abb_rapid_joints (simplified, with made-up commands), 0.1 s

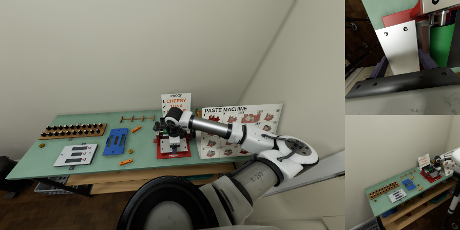R joints 76 90 -96 138 -95 86 -27, 558 -37 89, 0 0 -100, 100 0 0, 79. Torso joints 665. Base. Camera 249 -6 657, 68 -5 -73, -8 -100 0
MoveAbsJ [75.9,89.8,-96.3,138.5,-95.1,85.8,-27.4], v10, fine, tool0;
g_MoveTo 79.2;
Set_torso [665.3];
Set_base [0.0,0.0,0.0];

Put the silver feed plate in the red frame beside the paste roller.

MoveAbsJ [75.8,89.5,-97.1,138.4,-95.9,85.4,-27.4], v40, fine, tool0;
g_MoveTo 69.5;
